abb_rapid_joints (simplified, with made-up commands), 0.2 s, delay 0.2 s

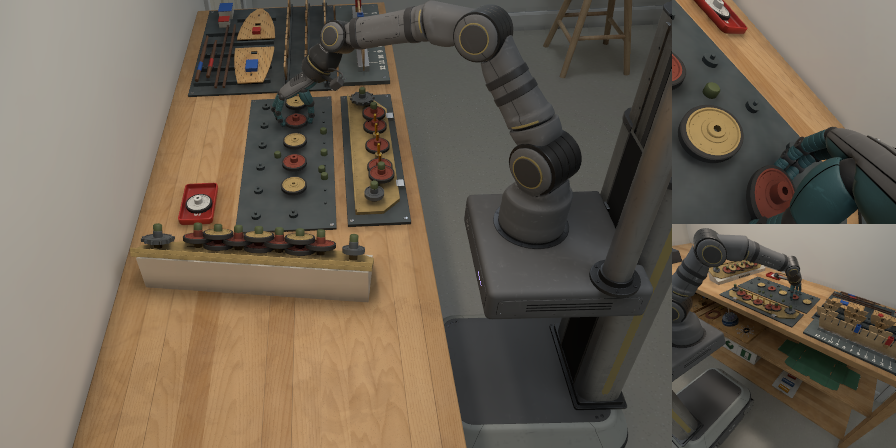R joints 50 33 20 79 17 40 -48, 544 -260 842, 0 0 -100, 100 2 0, 47, tips 13 7 105, 20 67 105, 5 68 106. Torso joints 384. Base. Camera 427 983 1673, 2 -73 -68, -100 0 -4
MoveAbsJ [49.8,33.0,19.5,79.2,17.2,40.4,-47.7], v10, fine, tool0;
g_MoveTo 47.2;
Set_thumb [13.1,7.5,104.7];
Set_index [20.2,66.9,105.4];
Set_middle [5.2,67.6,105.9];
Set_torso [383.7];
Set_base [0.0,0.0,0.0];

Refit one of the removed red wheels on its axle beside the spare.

MoveAbsJ [49.8,32.3,19.5,79.0,17.2,41.2,-47.3], v20, fine, tool0;
g_MoveTo 30.6;
Set_thumb [13.0,21.7,103.7];
Set_index [19.1,61.0,105.0];
Set_middle [5.2,60.7,104.0];
Set_base [0.1,0.1,0.0];
